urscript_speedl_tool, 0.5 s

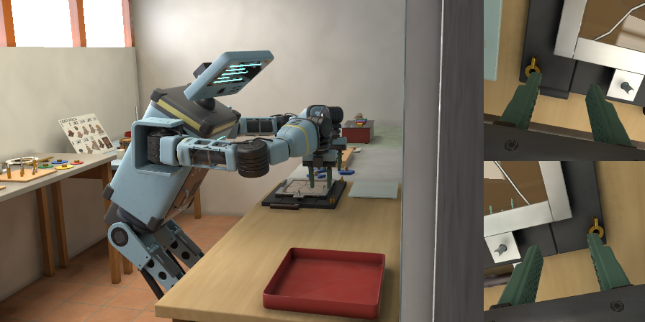R 255 453 1829, 4 99 12, 95 -1 -30, 47. L 340 457 2115, -2 99 -10, -95 1 30, 47. Base. Camera 533, -1 19 98, 100 4 0

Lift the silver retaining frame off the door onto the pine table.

speedl(in_tool([0.005, -0.136, 0.002, 0.01, 0.42, 0.01]), a=5) # right
rq_move(145) # right
speedl(in_tool([0.010, 0.137, 0.002, 0.00, 0.42, 0.00]), a=5) # left
rq_move(144) # left
set_base([0.000, 0.000, 0.000])
